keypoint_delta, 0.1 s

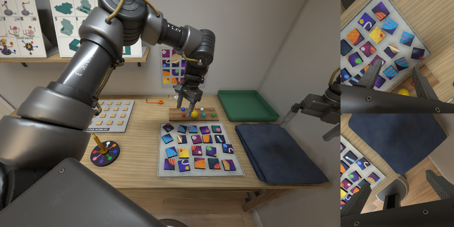R 462 338 279, 0 100 0, 88 0 -48, 110. L 64 392 445, -15 98 -11, -60 0 80, 60. Base. Head 29 43. Camera 609, 0 68 73, 100 0 0

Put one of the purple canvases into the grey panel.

R500500500 L512545492494497505473497492 B500500500
